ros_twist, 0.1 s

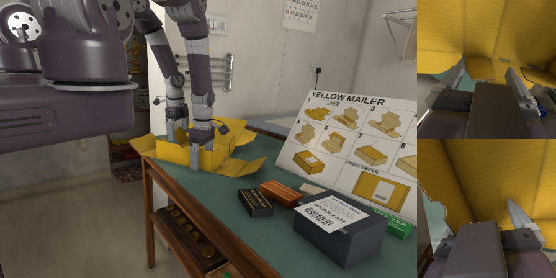R 453 -58 13, 2 1 -100, 97 25 3, 90. L 517 139 59, 12 3 -99, -96 -25 -12, 94. Base. Camera -98 -565 328, 72 63 -30, 67 -75 4

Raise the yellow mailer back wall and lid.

right_twist: {linear: {x: 0.000, y: 0.000, z: 0.000}, angular: {x: 0.00, y: 0.00, z: 0.00}}
right_gripper: {position: 0.090}
left_twist: {linear: {x: -0.071, y: -0.018, z: 0.067}, angular: {x: -0.07, y: 0.11, z: 0.01}}
left_gripper: {position: 0.094}
cmd_vel: {linear: {x: 0.000, y: 0.000}, angular: {z: 0.00}}
